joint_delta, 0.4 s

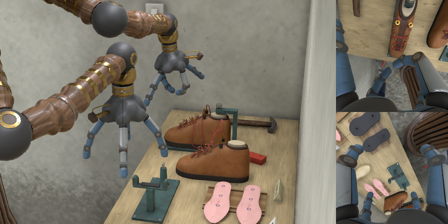R joints 73 61 -103 134 60 -101 -29, 467 -260 1074, 0 0 -100, 0 100 0, 195, tips 0 -110 179, 109 0 179, 0 109 179, -109 0 179. L joints -44 76 109 108 -65 -72 59, 636 342 1017, 12 5 -99, 64 -77 3, 13, tips 0 16 163, 146 0 158, 0 -16 163, -146 0 157. Torso joints 546. Base. Camera 549 -1653 1790, 3 92 -39, 100 -3 -1

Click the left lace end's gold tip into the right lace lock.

Rt500500500i500500500m500500500r500500500 L458459514566599476300501t500500500i500500500m500500500r500500500 B500500500
